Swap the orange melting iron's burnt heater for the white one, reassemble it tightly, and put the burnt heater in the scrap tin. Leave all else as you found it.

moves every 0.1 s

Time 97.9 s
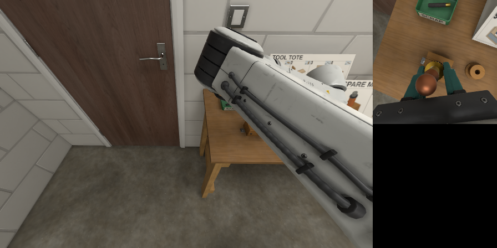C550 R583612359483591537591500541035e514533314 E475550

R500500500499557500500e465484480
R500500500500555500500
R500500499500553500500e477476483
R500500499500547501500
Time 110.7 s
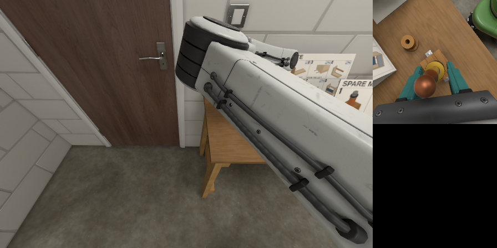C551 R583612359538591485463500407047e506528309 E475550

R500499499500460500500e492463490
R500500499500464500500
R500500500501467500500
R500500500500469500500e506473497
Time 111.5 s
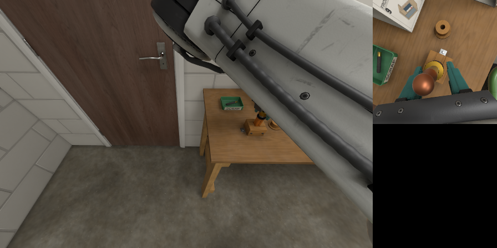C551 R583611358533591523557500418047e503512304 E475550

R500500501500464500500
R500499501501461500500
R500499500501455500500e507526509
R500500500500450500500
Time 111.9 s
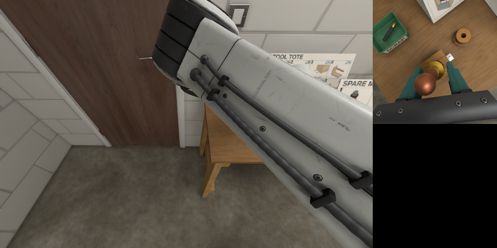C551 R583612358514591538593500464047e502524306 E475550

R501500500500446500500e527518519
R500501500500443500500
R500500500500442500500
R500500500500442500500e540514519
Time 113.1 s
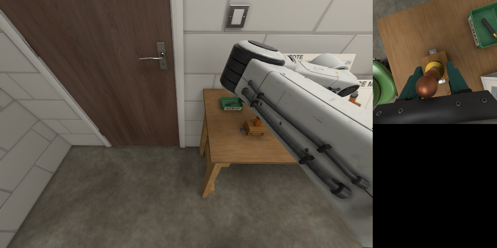C551 R583612358460591506513500599042e531539319 E475550

hold
hold
hold
hold
R500500500500513500500
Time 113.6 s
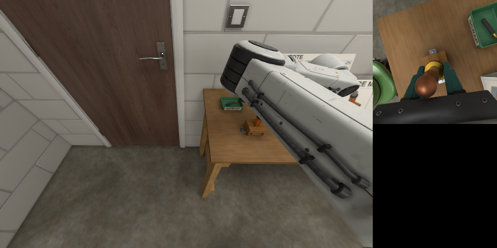C551 R583612359460591506513500599035e531539319 E475550

R500500500500527500500
R499500500500541500500
R499500500500552500500
R499500500500557500500
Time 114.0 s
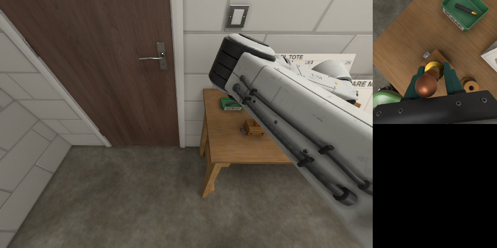C550 R583612359470591527566499575035e522536317 E475550

R500500500500557500500e463482485
R500500500500557500500
R500500500500557500500
R500500500500555500500
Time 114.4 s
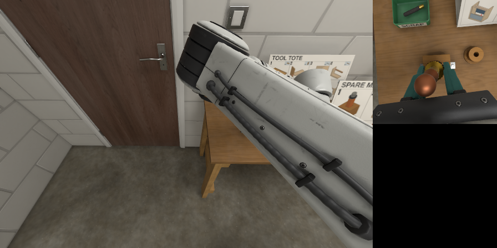C550 R583613359500591541600500499035e507530310 E475550

R500500500500553500500e477477483
R500500500500549500500
R500500500500544500500
R500500499499541500500e513461500
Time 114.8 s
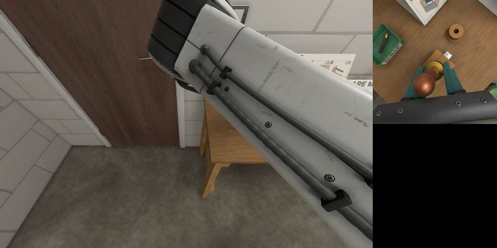C551 R583612359528591530573500432035e500519304 E475550

R500500499499535500500e522459504
R500500500500528500500
R500500500500525501500e504501503
R500500500500525501500
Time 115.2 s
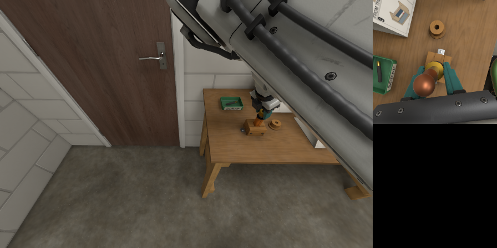C551 R583612359538591514535500406035e506509305 E475550

R500500500500528500500
R500500500500532500500
R500500500501535500500
R500500500501539500500
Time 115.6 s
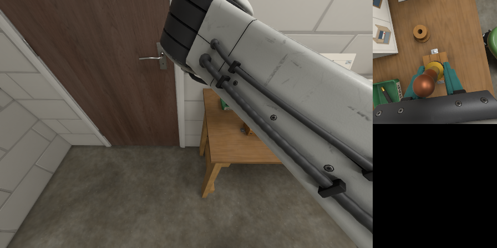C551 R583612358541591495489500401035e504520307 E475550

R500500500501545501500
R500500500501551501500
R500500500500555500500
R500500500500557500500
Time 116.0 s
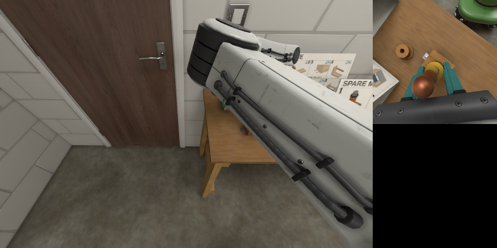C551 R583612358527591469425500434035e515531314 E475550

R500500500500558501500
R500500500501558501500
R500500500501558501500
R499500500501555501500e528498507
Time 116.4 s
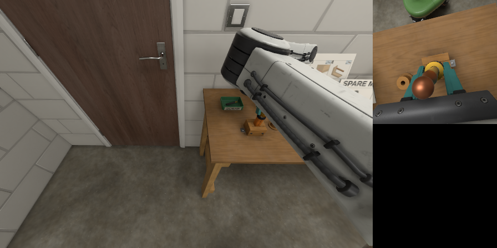C551 R583612358495591460401501515035e532535320 E475550

R500500500501543501500
R500500500501530501512
R500500500501516501500
R500500500501506501500
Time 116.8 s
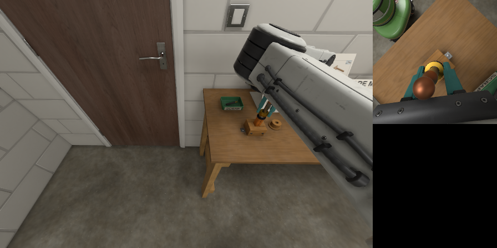C551 R583612358476591467419500559035e537534321 E475550

hold
hold
hold
R500499501500500500500
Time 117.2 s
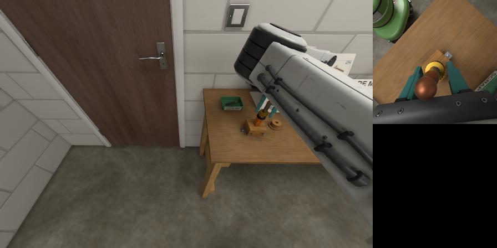C551 R583612358476591468420500560047e537533321 E475550

hold
R500500500
hold
hold
R500499500500498500500
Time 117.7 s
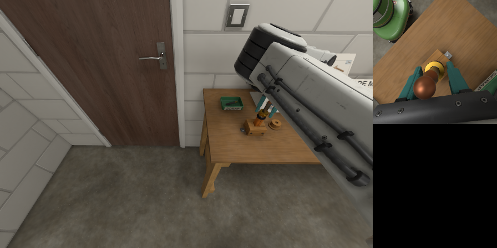C551 R583612358476591467420500560047e538534321 E475550

R500499500500487500500
R500500500501474500500
R499500500501459500500
R499500499500448500500e474498494
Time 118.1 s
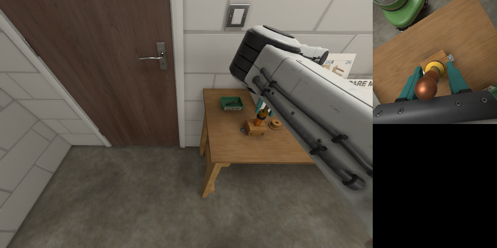C551 R583612358489592462404500527047e534534320 E475550

R500500500500443499500
R500499500500442499500
R500499500500442499500
R500499500500443499500e459488483
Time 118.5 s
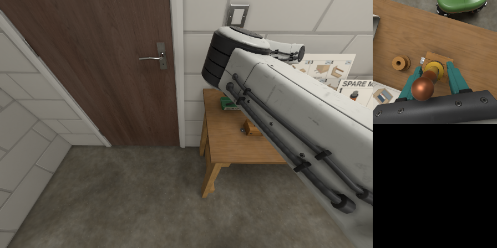C551 R583612358522592467417500444047e517533315 E475550

R500499500500446499500
R500499500500448499500
R500499500500454499500
R500500499500461499500e493465491
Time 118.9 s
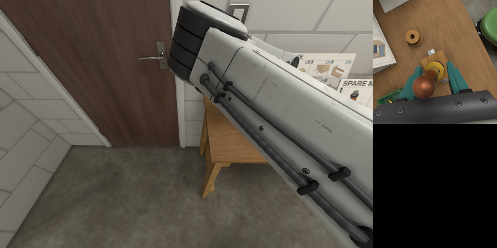C551 R583612359540591492479500402047e505523308 E475550

R500500499500464500500
R500499500500466500500
R500499500500470499500e510472498
R500499500500473499500e501488497
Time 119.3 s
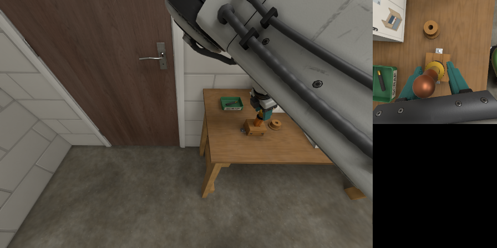C551 R583612359539591510524500403047e508508306 E475550

R500500499500474500500e492503496
R500500499500473500500
R500500500500468500500
R501500501500464499500
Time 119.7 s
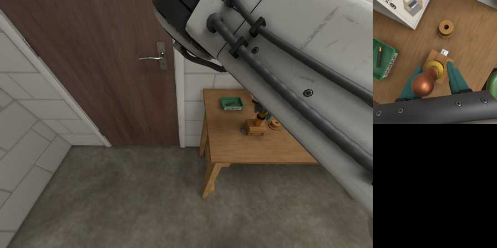C551 R583612358530592526565500424047e503513305 E475550

R500500501501462499500
R500499500500456500500e505526508
R500499500500449500500
R501500501500444500500e527520519
